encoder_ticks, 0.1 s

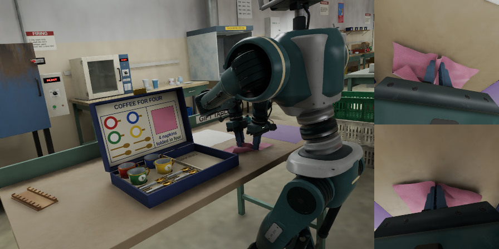R joints 84 36 -126 130 -133 68 -71, 304 -134 15, 19 -1 -98, 2 100 0, 3. L joints 65 -13 -90 58 -105 86 71, 389 -134 15, -17 1 -98, -1 -100 -1, 11. Torso joints 420. Base. Camera -413 866 449, 74 -62 -24, -66 -75 -10
3008,2452,615,3527,540,2820,1238,3,2784,1902,1028,2708,857,3025,2853,11,420,0,0,2048

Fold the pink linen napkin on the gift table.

3009,2455,615,3529,541,2819,1237,5,2787,1904,1029,2711,858,3028,2855,6,420,0,0,2048
